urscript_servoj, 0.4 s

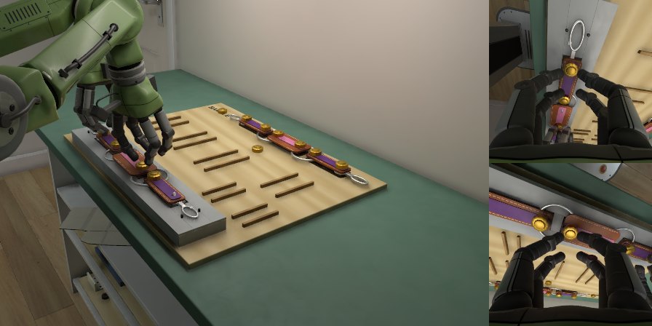R joints -35 -35 36 106 138 118 64, 327 -36 75, 19 8 -98, -37 93 0, 19, tips 18 -17 146, 18 18 147, -18 17 147, -18 -17 147. L joints -6 -37 36 109 138 133 -32, 316 141 74, 2 -12 -99, 99 16 0, 19, tips 18 17 146, 18 -18 147, -18 -17 147, -18 17 147. Torso joints 785. Base. Camera -7 -791 442, 54 72 -43, 81 -59 2
servoj([-0.6193, -0.6050, 0.6203, 1.8572, 2.4002, 2.0607, 1.1118]) # right
rq_move(217) # right
set_thumb([0.018, -0.017, 0.146]) # right
set_index([0.018, 0.018, 0.147]) # right
set_middle([-0.018, 0.017, 0.147]) # right
set_ring([-0.018, -0.017, 0.147]) # right
servoj([-0.1095, -0.6497, 0.6227, 1.8972, 2.4113, 2.3202, -0.5501]) # left
rq_move(216) # left
set_thumb([0.018, 0.017, 0.146]) # left
set_index([0.018, -0.018, 0.147]) # left
set_middle([-0.018, -0.017, 0.147]) # left
set_ring([-0.018, 0.017, 0.147]) # left
set_torso([0.785])
set_base([0.000, 0.000, 0.0000])

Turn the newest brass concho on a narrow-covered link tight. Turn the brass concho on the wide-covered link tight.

servoj([-0.4910, -0.6352, 0.7303, 1.7547, 2.5731, 2.1226, 0.0056]) # right
rq_move(216) # right
set_thumb([0.018, -0.018, 0.147]) # right
servoj([-0.1507, -0.5852, 0.4600, 2.0231, 2.3835, 2.2248, 0.5128]) # left
rq_move(217) # left
set_thumb([0.018, 0.018, 0.146]) # left
